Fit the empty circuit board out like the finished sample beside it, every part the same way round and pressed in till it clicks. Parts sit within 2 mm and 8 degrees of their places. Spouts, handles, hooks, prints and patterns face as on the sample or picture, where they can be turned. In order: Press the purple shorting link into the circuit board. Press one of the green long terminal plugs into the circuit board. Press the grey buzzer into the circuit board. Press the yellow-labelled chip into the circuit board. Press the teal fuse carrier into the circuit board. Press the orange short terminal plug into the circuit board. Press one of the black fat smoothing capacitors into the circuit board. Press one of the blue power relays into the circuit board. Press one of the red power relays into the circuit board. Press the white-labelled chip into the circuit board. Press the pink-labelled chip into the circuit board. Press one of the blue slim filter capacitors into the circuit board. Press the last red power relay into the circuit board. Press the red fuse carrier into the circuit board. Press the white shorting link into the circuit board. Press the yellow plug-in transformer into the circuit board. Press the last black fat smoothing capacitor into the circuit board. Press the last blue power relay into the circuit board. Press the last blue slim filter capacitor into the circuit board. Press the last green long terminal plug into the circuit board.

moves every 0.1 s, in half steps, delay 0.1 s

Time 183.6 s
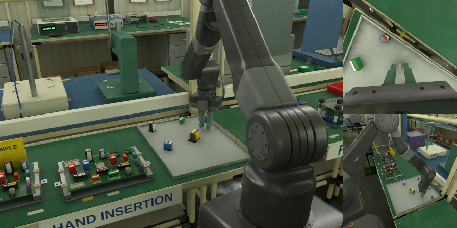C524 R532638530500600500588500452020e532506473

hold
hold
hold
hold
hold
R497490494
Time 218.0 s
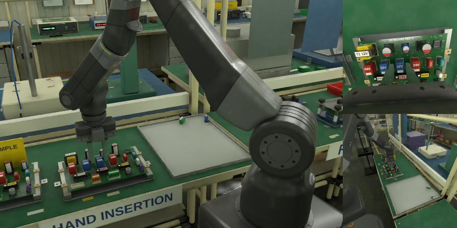C524 R445630460500600500592500540029e486497423

R502488500
R507480503
R514476510
R527476522500502500500
R542478538500504500500
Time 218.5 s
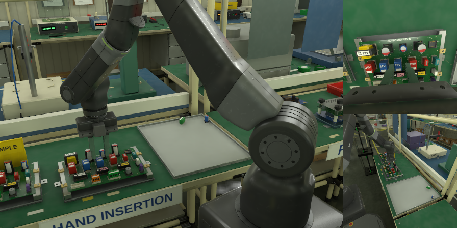C524 R447626462500600500592500539029e490494424

R559480556500506500500
R571484571500506500500
R578486578500506500500
R580488579500508500500
R580492577502508500500
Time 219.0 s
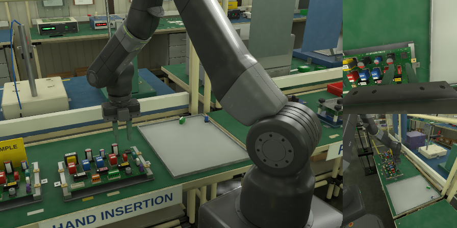C524 R466622480500600499594501534029e501491434

R580496577502506500500
R578498578500506500500
R578500580500508500500
R578502580502508498500
R580504577502506498500
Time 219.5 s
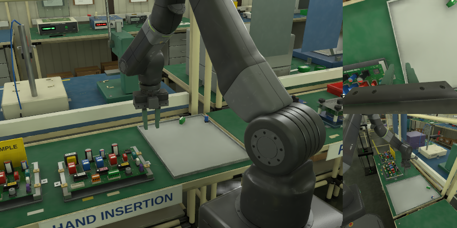C524 R487622502500600500596500527029e511492447

R578504578500506500500
R578506578500508500500
R578508578502508500500
R578510578502506500500
R580512577500506500500
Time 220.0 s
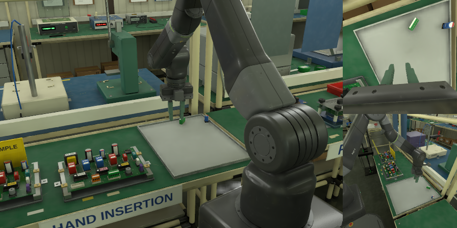C524 R508624523500600500598500521029e522498460

R578512578500508500500
R576514576502508500500
R573514574502506498500
R566514565502506498500
R554516555
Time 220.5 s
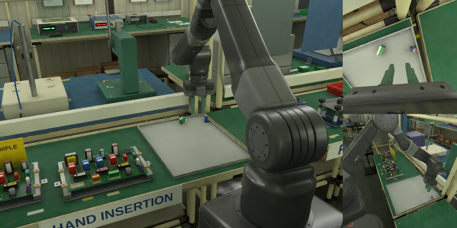C524 R528628543500600500599500515029e532507474

R540514539500504500500
R526514525
R514510510
R504504501
hold
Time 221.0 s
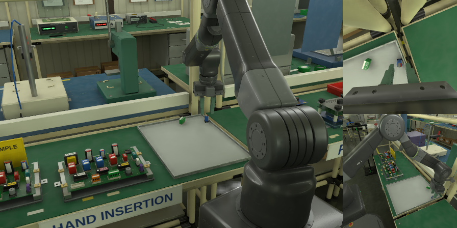C524 R535631549500600499599500513029e535513478

hold
R500498498
hold
hold
R499498496
R497498496
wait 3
R500514498
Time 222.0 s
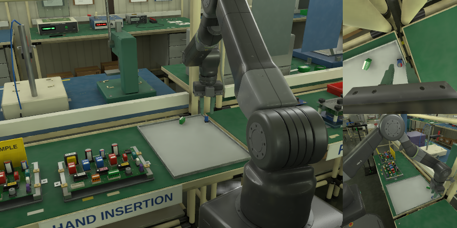C524 R534631549500600499599500513029e535513478

R499528496
R500530498
R500518498
R500508498
hold
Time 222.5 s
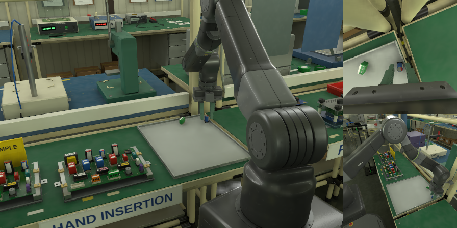C524 R534637549500600499599500513029e535516480

hold
R500498498502500500471
hold
hold
hold
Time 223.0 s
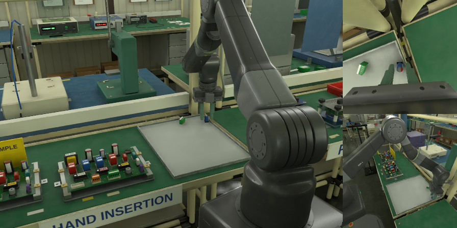C524 R534637549500600500599500513015e535516480

hold
hold
R499494496
R493480491500506500500
R483466482500516500500
R469460466500526500500
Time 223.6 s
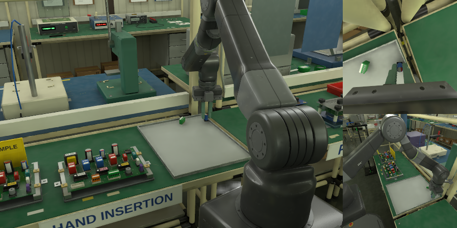C524 R533634547500600500600500508014e534513478

R454462450500532500500
R438464438500534500500
R429468427498534500500
R424474422498534500500
R424478422500536500500
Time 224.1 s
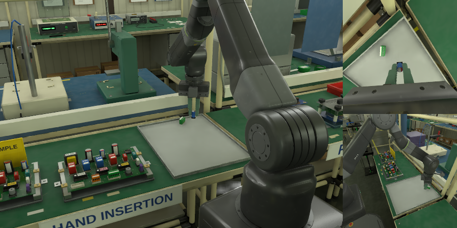C524 R516625531500600500597500477014e526501466

R424484424500536500500
R424488424500536502500
R424492424500536502500
R426494422500534500500
R426498424498534500500
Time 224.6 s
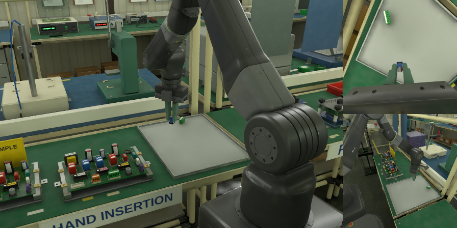C524 R496623511500600500585500447014e515494453

R426500424498536500500
R424504424500536500500
R426508424500536502500
R429512427500536502500
R433514431500536500500
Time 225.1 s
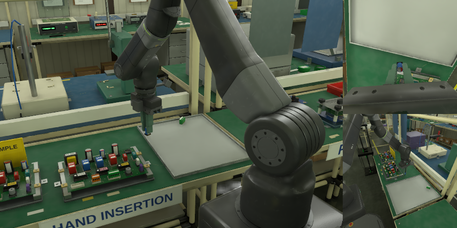C524 R475624492500600500563500422014e504493442

R441516440500534500500
R455516452500532502500
R471516468498526502500
R483514480498518500500
R493508491500508500500
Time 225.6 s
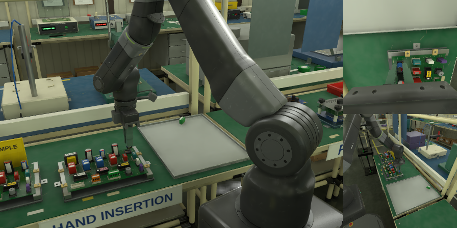C524 R464629481500600500540499409014e496496436

hold
hold
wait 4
R504498501
hold
hold
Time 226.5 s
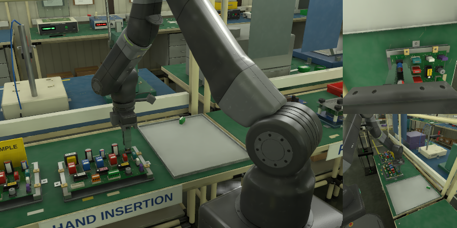C524 R464629481500600500540500408014e496496436

hold
R500506498
R500512498500498500500
R500514500
R500512500
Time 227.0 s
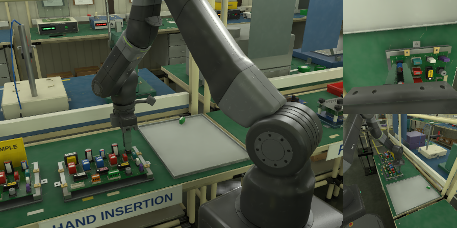C524 R463632481500600500541500409014e495497437

R502516500
R502522500
R502528500
R502532498
hold
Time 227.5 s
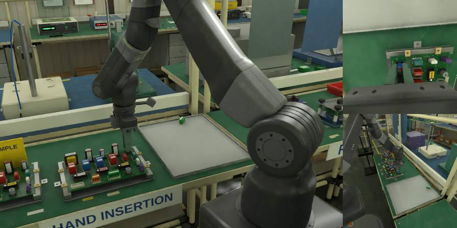C524 R463632481500600500541500409015e494498438

hold
hold
R502512500
R502494500
R502490498
hold
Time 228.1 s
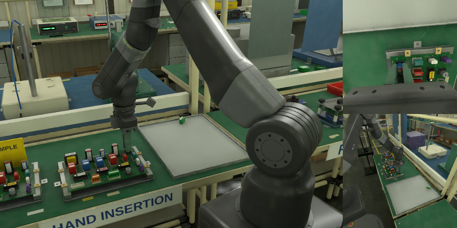C524 R463632481500600500541500409014e495498437

hold
R502490500500500500510
hold
hold
hold
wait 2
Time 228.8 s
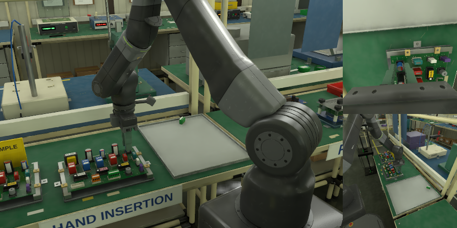C524 R463631481500600500541500409024e495497437

R502496498
R502486498
R505478503
R512474512500496500500
R522476529500490500500
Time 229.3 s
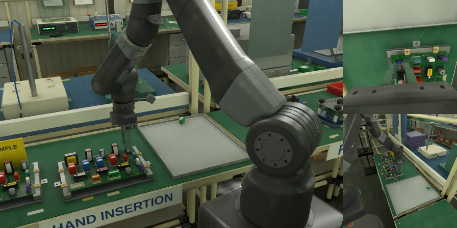C524 R464628481500600500541500409024e497495436

R535480547500484500500
R548486566500480500500
R558492580500474500500
R564496590500472500500
R566500591500470500500
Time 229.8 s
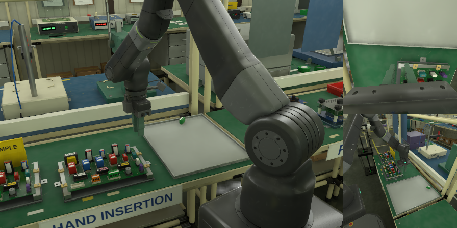C524 R475624498500600500557500418024e505495446

R566504591500470500500
R566508591500470500500
R566510593502470500500
R566514591502470500500
R564516590500472500500
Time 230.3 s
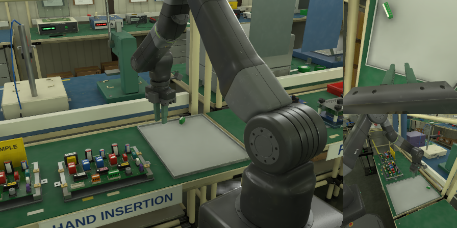C524 R493626523500600500577500437024e514503462

R561516588500472500500
R556516579502474500500
R546516564502478500500
R533516546502484500500
R522516529500490500500
